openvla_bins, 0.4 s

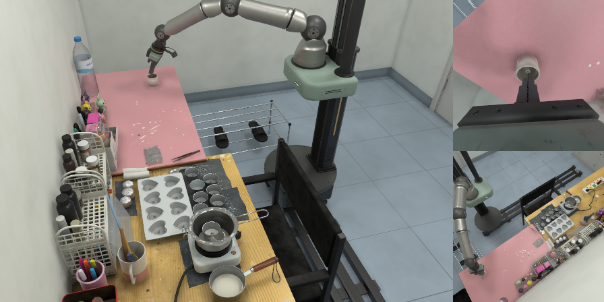R -386 -410 2032, -36 70 62, -14 61 -78, 1. Base. Camera 1011, 0 -79 -62

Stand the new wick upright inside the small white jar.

128 143 141 128 128 128 0 128 128 128
